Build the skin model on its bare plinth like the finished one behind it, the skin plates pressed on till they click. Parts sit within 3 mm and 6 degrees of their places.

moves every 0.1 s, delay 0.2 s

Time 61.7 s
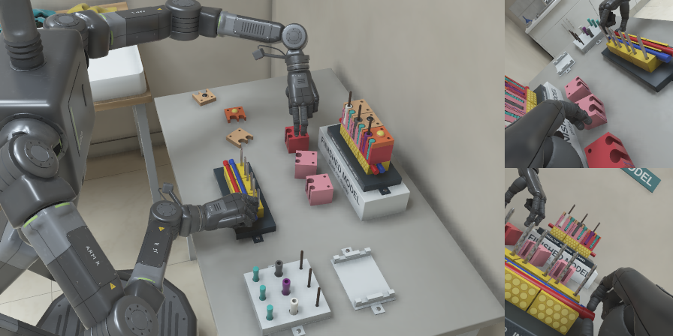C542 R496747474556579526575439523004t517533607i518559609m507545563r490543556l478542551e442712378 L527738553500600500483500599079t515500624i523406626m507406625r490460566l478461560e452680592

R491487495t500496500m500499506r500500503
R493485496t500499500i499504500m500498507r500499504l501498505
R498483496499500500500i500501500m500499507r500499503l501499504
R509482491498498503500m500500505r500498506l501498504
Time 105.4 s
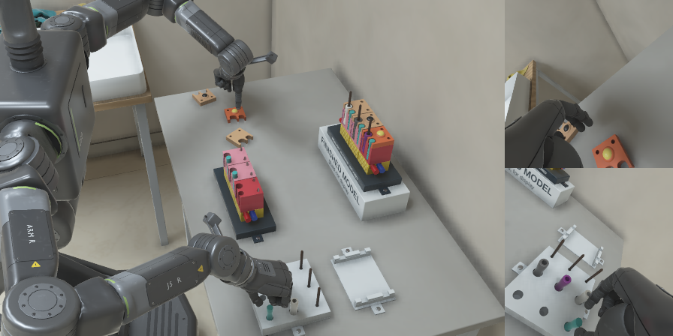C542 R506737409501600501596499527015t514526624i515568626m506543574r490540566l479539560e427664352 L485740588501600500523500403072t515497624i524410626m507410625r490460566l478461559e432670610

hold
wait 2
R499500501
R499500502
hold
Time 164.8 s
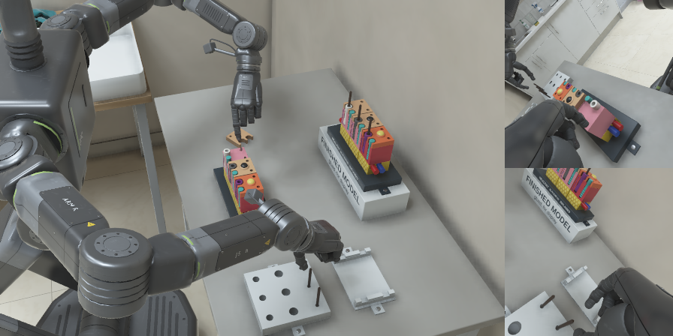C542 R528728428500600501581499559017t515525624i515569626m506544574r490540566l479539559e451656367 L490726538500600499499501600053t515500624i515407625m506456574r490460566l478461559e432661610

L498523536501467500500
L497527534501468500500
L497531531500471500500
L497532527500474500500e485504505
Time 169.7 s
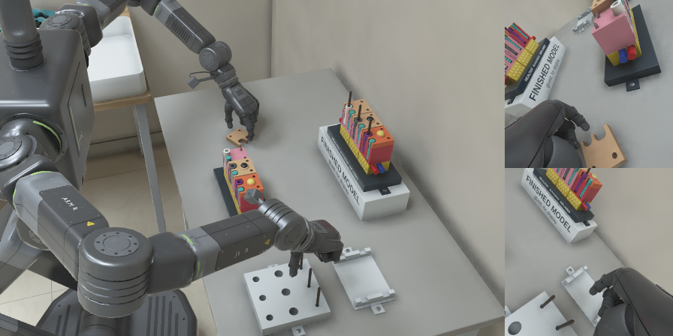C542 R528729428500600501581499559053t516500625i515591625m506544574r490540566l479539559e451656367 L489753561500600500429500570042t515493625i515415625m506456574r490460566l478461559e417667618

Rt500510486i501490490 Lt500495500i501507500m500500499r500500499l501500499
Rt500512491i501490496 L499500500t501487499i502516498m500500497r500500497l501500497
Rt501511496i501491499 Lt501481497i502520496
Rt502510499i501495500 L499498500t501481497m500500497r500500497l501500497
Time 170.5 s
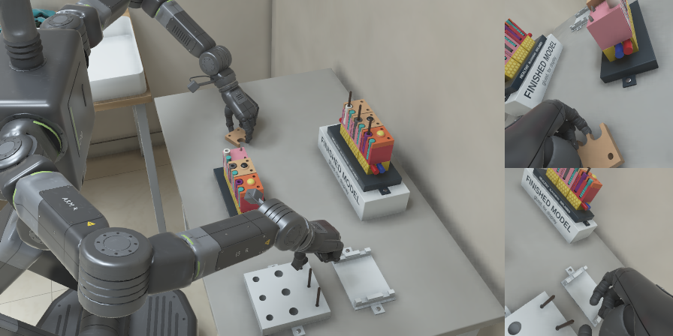C542 R528729428500600501581499559013t517527607i517567608m506544574r490540566l479539559e451656367 L489754561500600500429500571033t515488624i515423625m506456569r490460561l479461555e417667618

Rt501503500 L499466477500526500500m500500497r500499497l500499498
Rt501504500i500499500 L499467473500531500500e518494493
Ri500498499 L499470472499534500500t501478497m500499497r500499498l500499498e524494490
Rt500505498i501494498m500500498r500500498l500500499 L499472471499535500500e529492487
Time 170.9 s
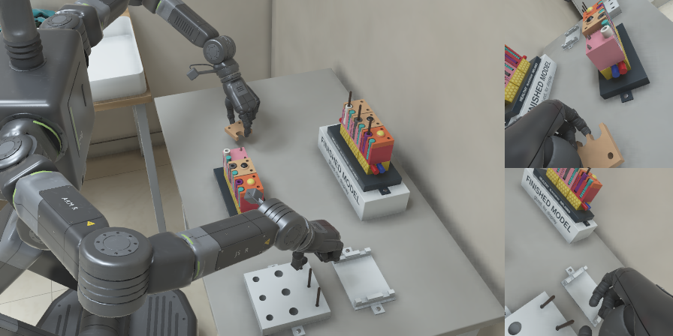C542 R528728428500600501581499559014t517526606i517566608m506544574r490540566l479539559e451656367 L489743555500600500449500586033t515488624i514423625m506456565r490460558l479460553e420665616

Rt500501500i500499500m500499500r500500501l500500501 L498474471500535500500e532495484
Rt500504499i500497499m500500499r500500499l500500499 L498475471500535500500r500499499l500499499e533496482
Rt500500501i499503501m500500501r500500501l500500501 L498476471500535500500e533496480
L498478471500535500500e537496475
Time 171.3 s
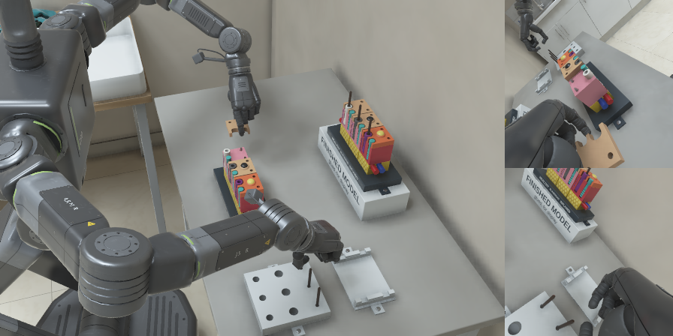C542 R528729428500600501581499559009t517529606i518563607m506543573r490540566l479539559e451656367 L488733544500600500492500600034t515488624i514423625m506455563r490459557l478459551e431663611

L498479470500536500500r499498499e537495472
Ri500501500 L498481470500536500500e537495469
L498483470500536500500e536495466
L498485470500536500500e535496463
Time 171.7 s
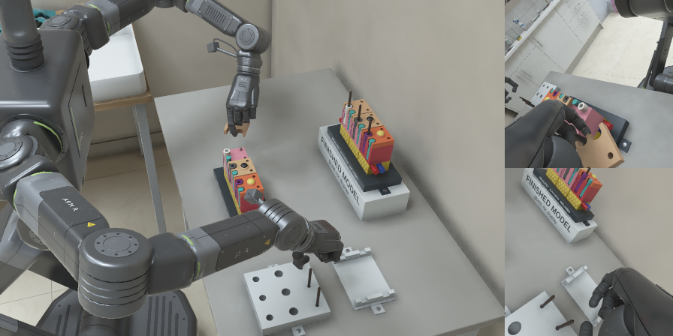C542 R528729428500600501581499559010t517529607i517565608m506543574r490540566l478539560e451656367 L488725533500600500538500592034t515488624i514423625m506455563r490457556l478458550e444661601

L498488470500536500500e534495459
L498491471500536500500
L498497472500534500500
L498503474500532500500
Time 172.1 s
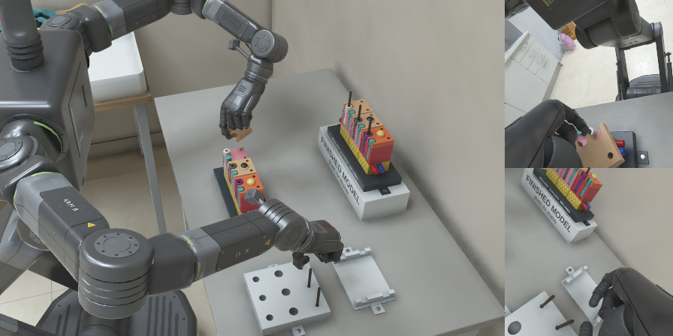C542 R528729428500600501581499559010t517529607i518565607m506543574r490540566l478539560e451656367 L488720523500600500573500569034t515488624i514423625m506455563r489457555l478458550e454660590

L498508480500524500500
L498509488500515499500
L498506496500507499500
L498503500t500478497
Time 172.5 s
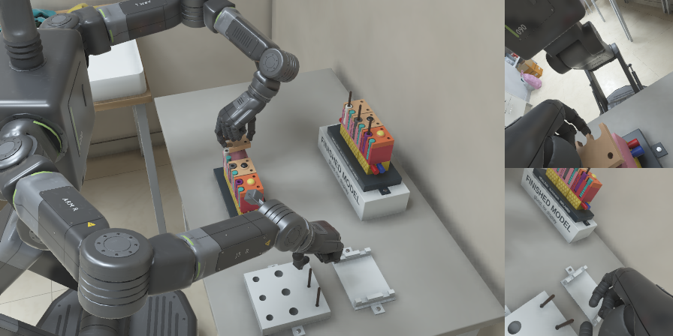C542 R528729428500600501581499559010t517529607i518565607m506543574r490540566l478539560e451656367 L487721513500600500595500531034t515488624i514423625m506455563r489457555l478458550e464662574

L499500501
hold
hold
L499502501501501501500e502498496
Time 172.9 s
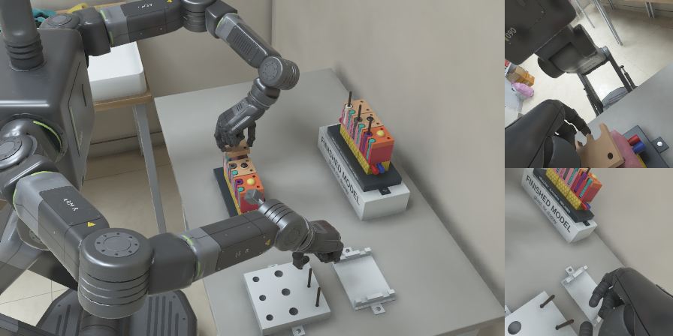C542 R528729428500600501581499559010t517529607i518565607m506543574r490540566l478539560e451656367 L487723512500600500596500527034t514488624i514423625m506455563r489457555l478458550e465662573

L499505502502502502500
L499508502
L499509502
L499509502
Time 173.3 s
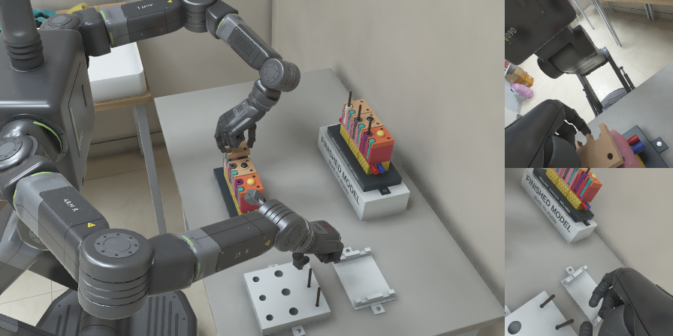C542 R528729428500600501581499559010t517529607i518565607m506543574r490540566l478539560e451656367 L487724512499600502597501526034t514488624i514423625m506455563r489457555l478458550e465662572

L499508501
L499505501
L499504500
hold
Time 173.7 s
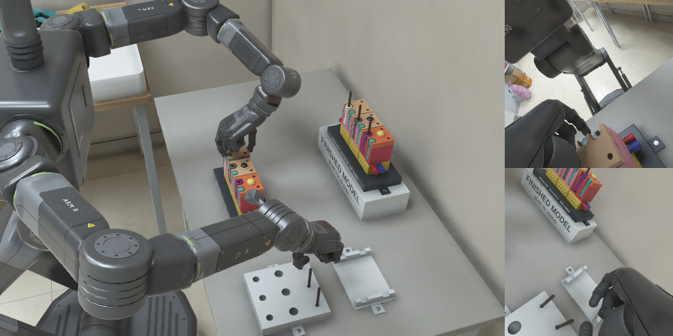C542 R528729428500600501581499559010t517529607i518565607m506543574r490540566l478539560e451656367 L487727512499600502597501526034t514488624i514423625m506455563r489457555l478458550e465664572

hold
hold
Lt503466492i505532491m500500501r500500501l501500501
Lt505451483i508546481
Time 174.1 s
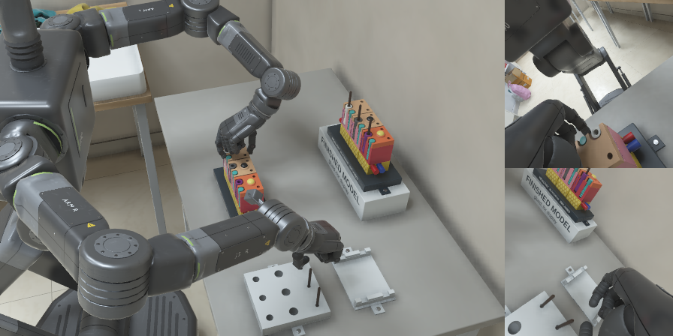C542 R528729428500600501581499559010t517529607i518565607m506543574r490540566l478539560e451656367 L487728512499600502597501526034t514488624i514423625m506455563r489457555l478458550e466665571

L499500501t505450482i507547480
L499502501t505449481i507549478m500500499
L498504501r500500499
L498506501t505452482i508551478
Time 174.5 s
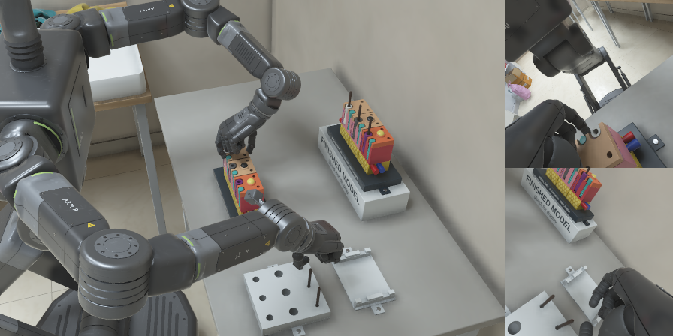C542 R528729428500600501581499559010t517529607i518565607m506543574r490540566l478539560e451656367 L487729512499600502597501526032t514485624i515421625m506455564r490457557l478458551e466665571

L498509501
L498513501
L497516501
L497517501t506452481i508551479
L497517501
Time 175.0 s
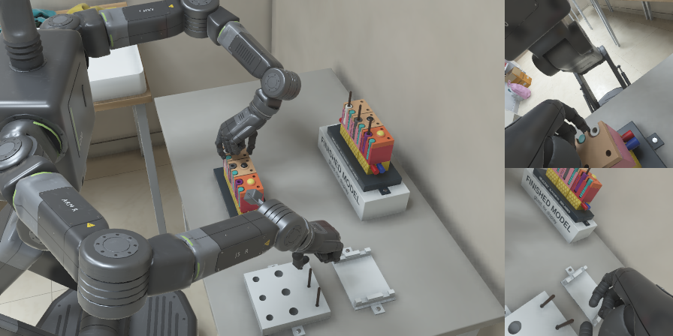C542 R528729428500600501581499559010t517529607i518565607m506543574r490540566l478539560e451656367 L488729512499600502597500526031t515484624i515420624m506455563r490457556l478458551e466666571

hold
L497512501
L496505500e500500499
L496500500e501498498
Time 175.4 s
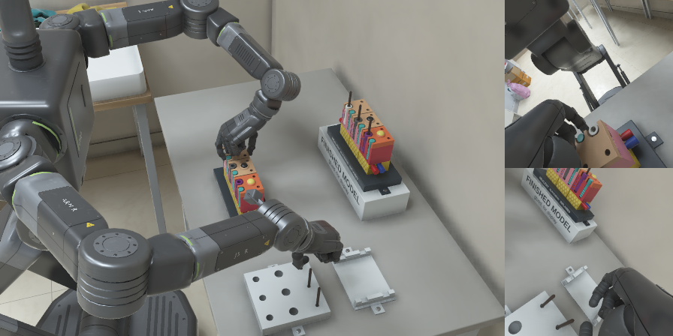C542 R528729428500600501581499559010t517529607i518565607m506543574r490540566l478539560e451656367 L488730512500600502597500526031t515484624i514420624m506455563r490457556l478458551e466666571

L496498500e499497501
L496497500
hold
hold
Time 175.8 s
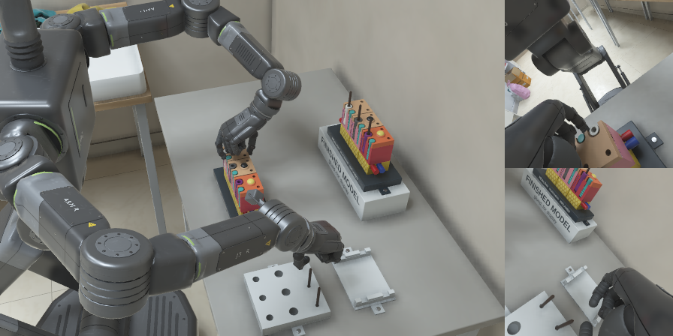C542 R529729428500600501581499559010t517529607i518565607m506543574r490540566l478539560e451656367 L488729512499600502597500526031t515484624i514420624m506455563r490457556l478458551e466665571

hold
hold
R499506501 L497497500t502474494i503528494
R499513501499500501500 Lt500499500i500500501
R499519502 L497496500t500501500i500499500
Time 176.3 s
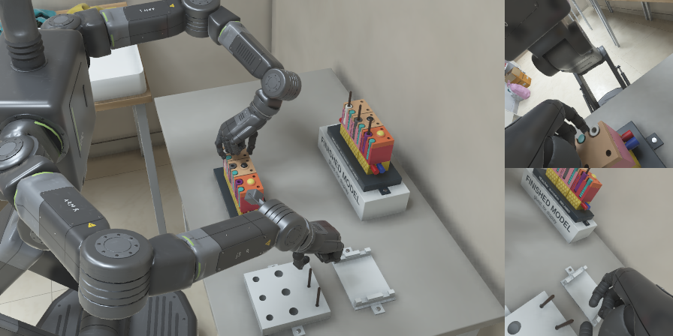C542 R529729428500600501581499559010t517529607i518565607m506543574r490540566l478539560e450656367 L488729512499600502597500526031t515484624i514420624m506455563r490457556l478458551e466665571

R500517502 L498495500i500497500
R500511501 L499488501t500499499i500497499
R499504500 L499479502t500500499i500497500
L500469511t500508500i500492501m500501504r500502503l500502502
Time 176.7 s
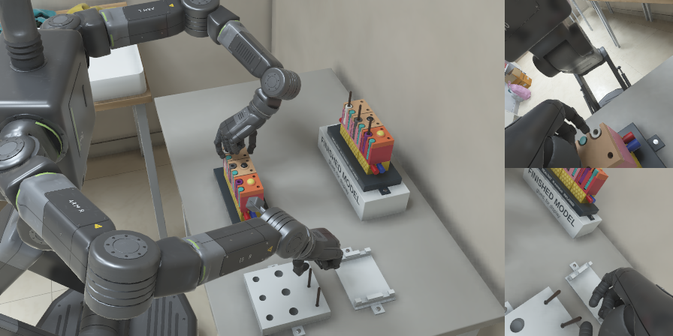C542 R529735428499600501581500559010t517529607i518565607m506543574r490540566l478539560e452658368 L487728512499600502597501526036t514489624i514419624m506455563r490457556l478458551e466665571

L502465524t501512500i501488501m500502507r500503504l501502503e492481515
L506467544499500500500t501508501i501492501m500502508r500502506l501502505e486483526
R499499502 L508470560i501498500m500500506r500500504l500500504e480484533
L510477570499500499500t500499500i500503500m500499505r500500503l500500502e478490535
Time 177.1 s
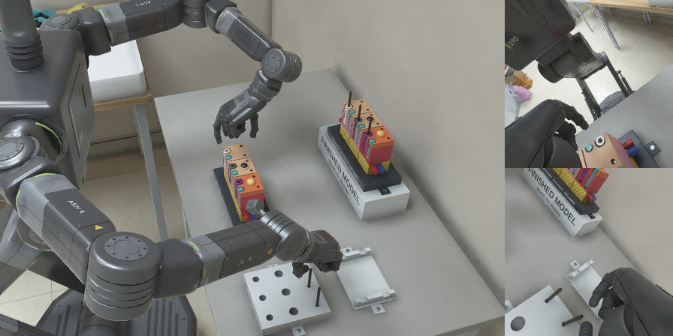C542 R529736428499600501581500559010t517529607i518565607m506543574r490540566l478539560e453659368 L488715520499600502597501526050t515498624i515407625m506457569r490460560l479460554e462658577

L509482568499500499500t500499500r500500502l500500502e479494531
L506491553r500500502e485498521
L504496535500500500500r500500502l500500502
L502498517r500500502
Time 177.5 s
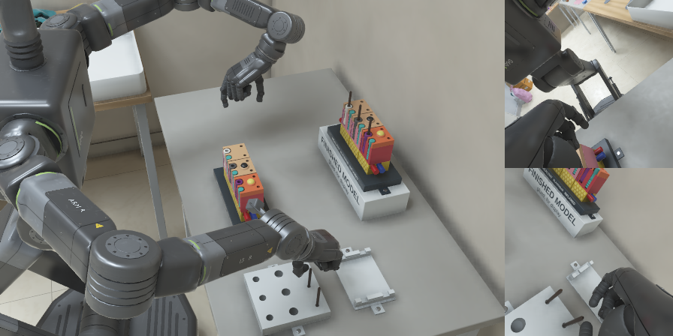C542 R528736429499600500581500559010t517529607i518565607m506543574r490540566l478539560e453659368 L492709543500600500597500526049t515497624i515410625m506457574r490459563l478461557e456655587

Ll501500501
Ll501500501
hold
hold
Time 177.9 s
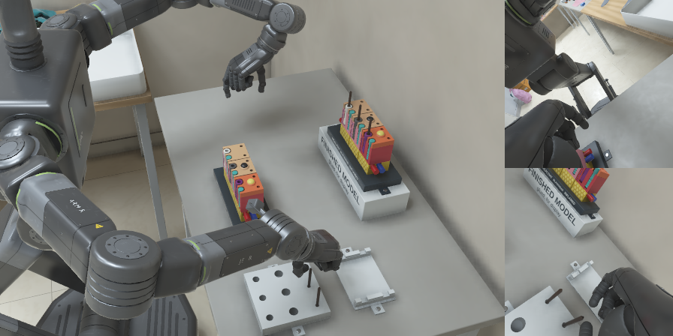C542 R529736428499600501581500559010t517529607i518565607m506543574r490540566l478539560e453659368 L493708549500600500597500526049t515497624i515410625m506456574r490459566l479461559e453655591

R499506500t500505500i500495500
R500514500
R500518500
R500515501i500495500
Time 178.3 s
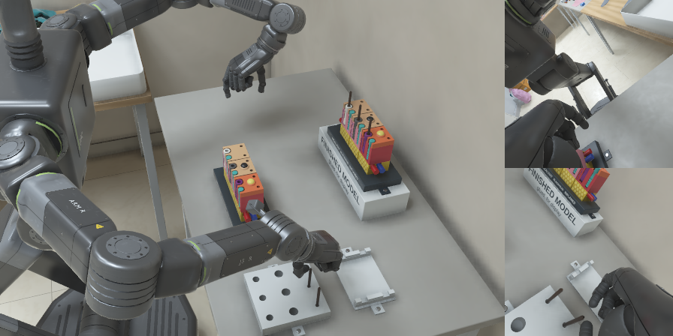C542 R529738428499600501581500559005t517532607i518562608m506543574r490540566l478539560e453660369 L493708549500600500597500526049t515497624i515410625m506456574r490459566l479461559e453655591

R499508501t500501500
Rt500501500i500495500
Rt500503500i500495500
R498499500t500503500i500495500
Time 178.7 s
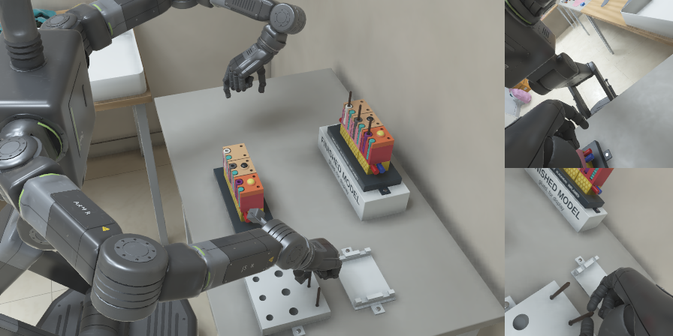C542 R529743429499600501581500559001t517534607i518558608m506543574r490540566l478539560e454662370 L493708549500600500597500526049t515497624i515410625m506456574r490459566l479461559e453655591

Rt500503500i500495500
R499498500t500499499i500499499
R499491500t501502498i501497498m500500499r500500499l501500499
R499481501t501505496i501495496m500500497r500500497l501500497e498489499
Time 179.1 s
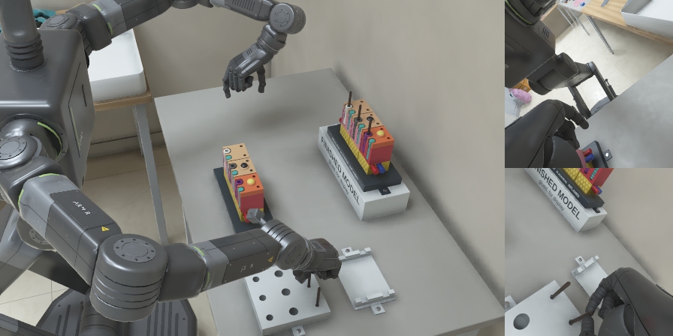C542 R529743428499600501581500559000t517536607i519554609m506543574r490540566l478539560e454662369 L493708549500600500597500526049t515497624i515410625m506456574r490459566l479461559e453655591

R497463505
R494450511500501500500t501506497i501495497m500500497r500500497l501500497
R487444524m500500497r500500497l501500497
R480447537500501499500m500500497r500500497
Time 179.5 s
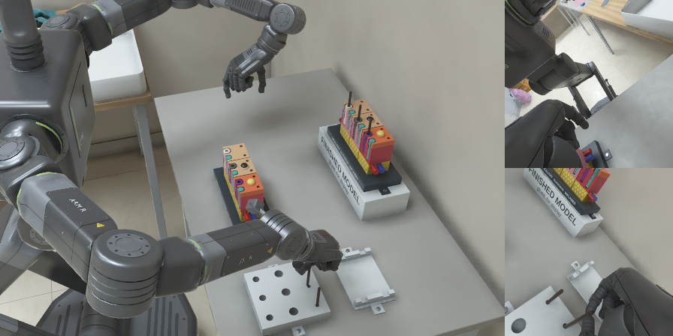C542 R528731430499600501581500559000t518537605i519553607m506543571r490540563l479539557e452656368 L493708549500600500597500526049t515497624i515410625m506456574r490459566l479461559e453655591

R473454550500501499500m500500497r500500497l500500498e505474511
R470462556500502499500m500500497r500500497l500500498e510473517
R467470560501502499500e515475524
R466475563501502499500m500500497r500501498l500501498e518479527
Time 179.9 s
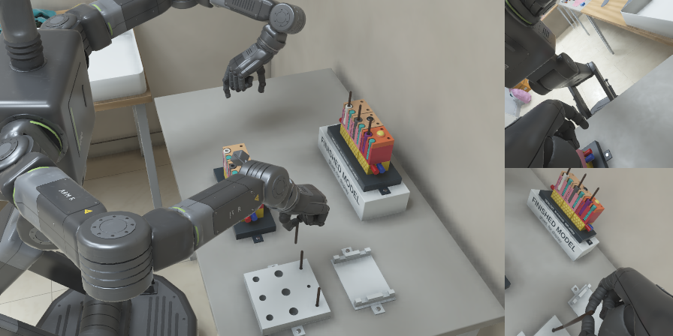C542 R521715444501600501582499557000t518537605i519553607m507544567r490540560l479539554e452650369 L493708549500600500597500526049t515497624i515410625m506456574r490459566l479461559e453655591

R465480564501502499500e521480533
R465484565501502499500e524481541
R465489564501502499500m500501498r499501499l500501499e525483548
R465492565501502499500e525485553
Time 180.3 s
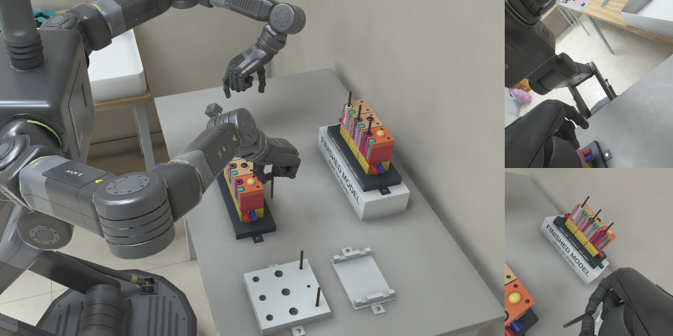C542 R507705471503600502584497555000t518537605i519553607m507544564r490541558l479540552e460639383 L493709549500600500597500526049t515497624i515410625m506456574r490459566l479461559e453655591

R464495566501502499500e524488560
R464499565501502499500m500501500r500501499l500501499e521491564
R466503562501502499500e517494565
R469505556502502498500e512498564
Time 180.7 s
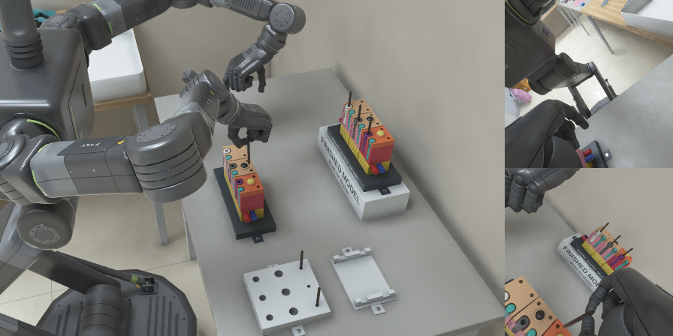C542 R494704496504600502585495553000t518537605i519553607m507545562r490542557l478541551e469633405 L493709549500600500597500526049t515497624i515410625m506456574r490459566l479461559e453655591

R476506542 L499498499
R484505527
R492502512
hold
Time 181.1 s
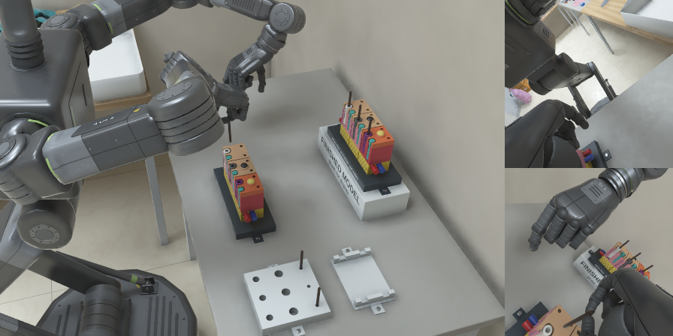C542 R484706514506600503586493551000t518537605i519553607m507545563r490542556l478542551e473633425 L493709550500600500597500526049t515497624i515410625m506456574r490459566l479461559e453655591

hold
hold
hold
hold
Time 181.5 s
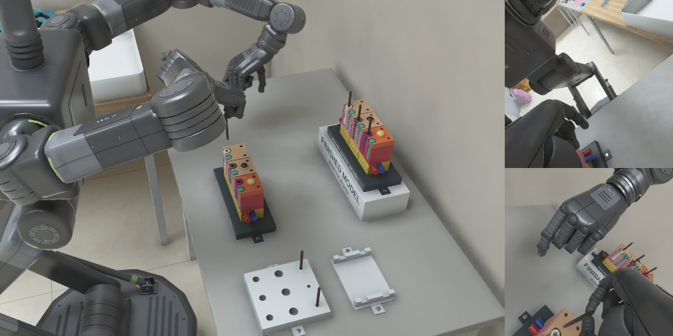C542 R484706515506600504586493551000t518537605i519553607m507545563r490542556l478542551e473633426 L493708549500600500597500526049t515497624i515410625m506456574r490459566l479461559e454655591

hold
R500499498
hold
hold
hold
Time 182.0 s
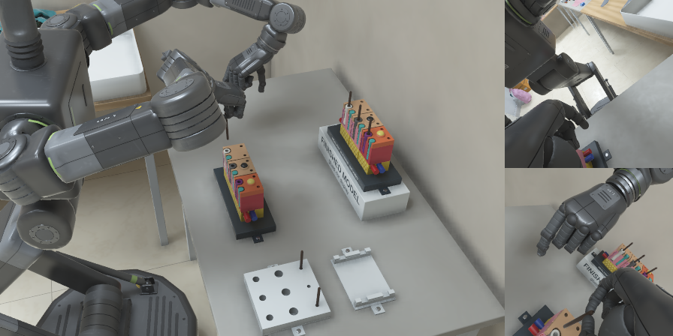C542 R484706515506600504586493551000t518537605i519553607m507545563r490542556l478542551e473634426 L493708549500600500597500526049t515497624i515410625m506456574r490459566l479461559e453655591

R497506497
R496512495
R496517495
R498516497
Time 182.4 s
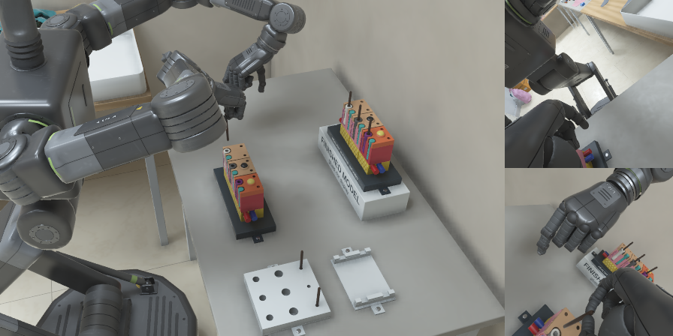C542 R483708514506600504586493551000t518537605i519553607m507545563r490542556l478542551e473634426 L493708549500600500597500526049t515497624i515410625m506456574r490459566l479461559e453655591

R498515499
R499515500
R499521499e504512506
R499527498e505517507
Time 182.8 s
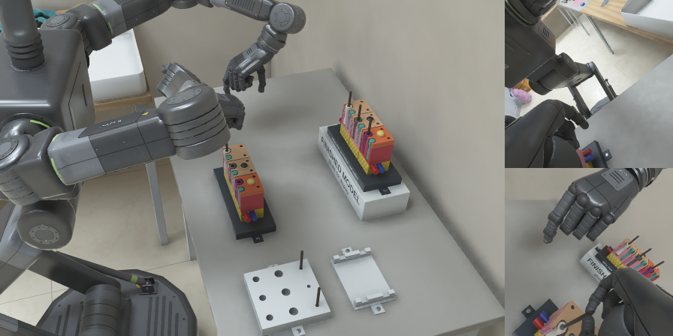C542 R483715514506600504586493551000t518537605i519553607m507545563r490542556l478542551e475639427 L493708549500600500597500526049t515497624i515410625m506456574r490459566l479461559e453655591

R499524498e504513506
R499515499e503511504
R499506499
R499501499
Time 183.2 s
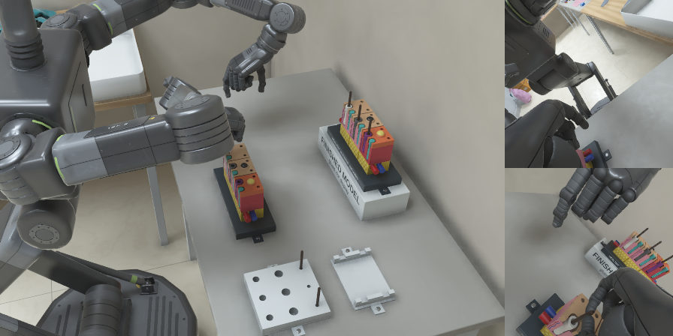C542 R483724513506600504586493551000t518537605i519553607m507545563r490542556l478542551e477644429 L493708549500600500597500526049t515497624i515410625m506456574r490459566l479461559e453655591

hold
hold
Rt500503499i500497499
R499498499t499500500i500499500
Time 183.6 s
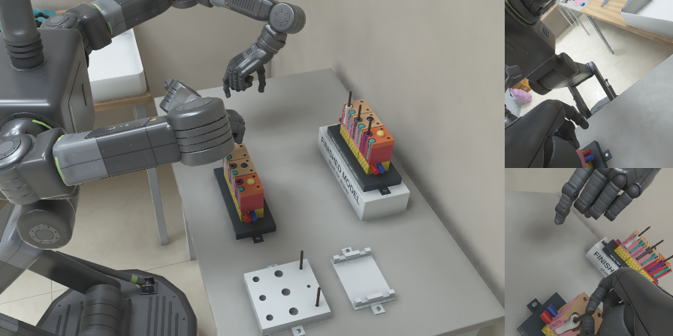C542 R483724513506600504586493551000t518537605i519553607m507545563r490542556l478542551e477645429 L493708549500600500597500526049t515497624i515410625m506456574r490459566l479461559e453655591

R499497499t500499500i500501500
R499496499t500498500i500502500
R499490499t501498500i500503499
R500484498t501497501i500503500
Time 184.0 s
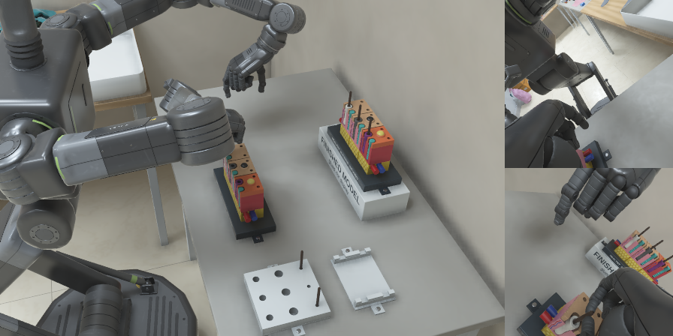C542 R483724513506600504586493551000t517535606i519554608m507545563r490542556l478542551e477644429 L493708549500600500597500526049t515497624i515410625m506456574r490459566l479461559e453655591

R502482493t500493501i499510500m500499504r500500503l500499503
R506486486500501500500t500495500m500498507r500499504
R515494470500503500500m500498507r500497505l501498506e496494470
R524501456500505501500i499502500m500500506r500499506l500499503e494497459
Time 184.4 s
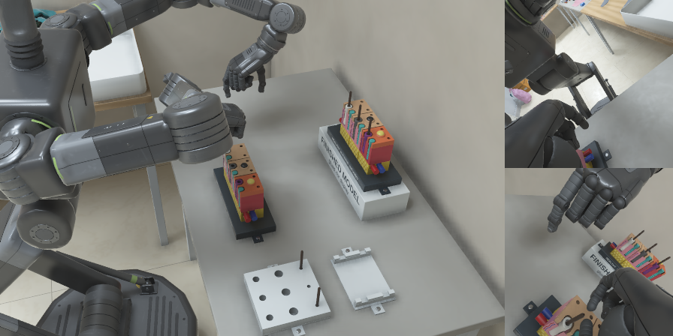C542 R484718511506600503586493551009t518529606i518563607m507544566r490542559l478541553e476641425 L493708549500600500597500526049t515497624i515410625m506456574r490459566l479461559e453655591

R531508444499506501500m500500505
R534510440499506501500r500501503l500500502
R534513437499506502500r500500502e486509446
R535514436500507502500e483508448
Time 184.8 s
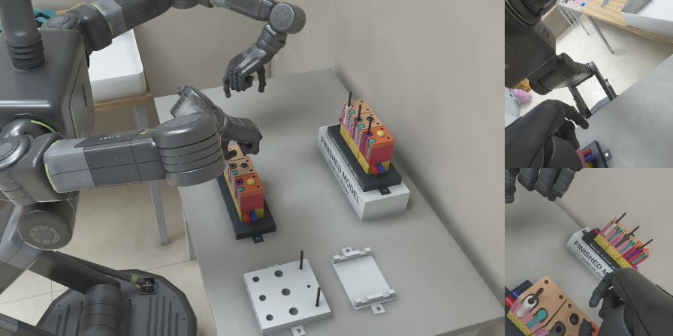C542 R493720496505600503589494546010t518529606i518565607m507543573r490540564l478540556e474641413 L493708549500600500597500526049t515497624i515410625m506456574r490459566l479461559e454655591

R534515437500507501500l501500502
R534515438500507501500
R533518438499506501500
R534517439499506501500l500499501e481519464
